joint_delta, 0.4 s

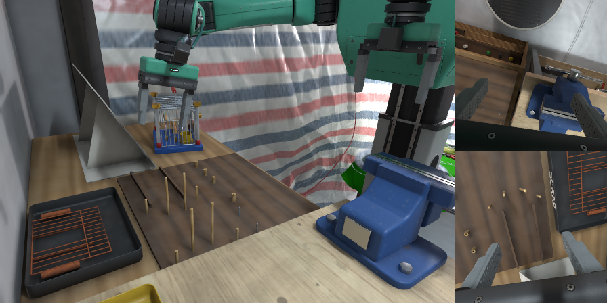R joints 81 38 -86 94 -107 84 -28, 665 -188 206, 20 -2 -98, 98 -9 20, 80. L joints 86 34 -81 142 -87 97 -72, 323 101 283, 0 0 -100, 0 100 0, 110. Torso joints 749. Base. Camera 911 373 387, -55 -74 -39, -81 59 2

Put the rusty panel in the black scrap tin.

R523555530570622596506500 L500500500499500500499500 B500500500
